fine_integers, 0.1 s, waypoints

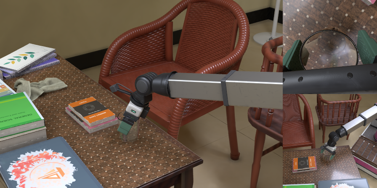R 815 -331 64, 41 -3 -91, -6 -100 0, 94. Camera 511 1097 952, 15 -87 -47, -98 -18 0
81506,-33092,6351,30542,-921,6576,9400

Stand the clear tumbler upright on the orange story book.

81506,-33053,6359,30548,-912,6567,5400
